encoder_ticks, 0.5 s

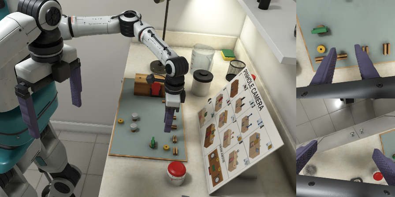R joints 132 48 -87 113 -49 109 -90, 312 -195 332, 0 0 -100, 29 96 0, 128. L joints 97 23 -103 72 100 -83 58, 558 144 74, 0 0 -100, -19 98 0, 42. Torso joints 360. Base. Camera 612 -649 789, -14 78 -60, 97 23 8
3546,2595,1060,3334,1489,3283,1020,128,3155,2315,879,2863,3181,1102,2705,42,360,0,0,2048

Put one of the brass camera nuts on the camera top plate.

3546,2595,1060,3334,1489,3283,1021,128,3118,2183,897,2739,3168,1105,2718,42,360,0,0,2048
